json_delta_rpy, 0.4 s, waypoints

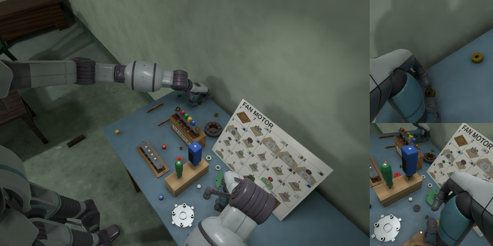R 534 -360 201, -30 7 -95, 77 61 -20, 8, tips 24 38 133, 26 78 136, 9 54 92. L 846 187 0, 0 0 -100, -100 -7 -1, 15, tips 24 -33 133, 26 -83 135, 9 -55 92. Base. Camera 286 -554 999, 32 53 -79, 84 -55 -2

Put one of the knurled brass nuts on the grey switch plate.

{"right": {"position": {"x": -0.3, "y": 0.1, "z": -0.1}, "thumb": {"thumb_x": 0.1, "thumb_y": -0.6, "thumb_z": 0.0}, "index": {"index_x": 0.3, "index_y": -0.1, "index_z": 0.0}, "middle": {"middle_x": 0.0, "middle_y": 0.2, "middle_z": -0.6}}, "left": {"position": {"x": -0.4, "y": -0.1, "z": -0.8}, "rotation": {"roll": 0.0, "pitch": 0.1, "yaw": 0.0}, "grip": 0.07, "thumb": {"thumb_x": 0.0, "thumb_y": -5.0, "thumb_z": 1.0}, "index": {"index_x": 0.0, "index_y": 4.6, "index_z": 0.1}, "middle": {"middle_x": 0.0, "middle_y": 0.0, "middle_z": 0.1}}, "base": {"forward": -0.1, "left": -0.1, "turn_left": 0.0}}
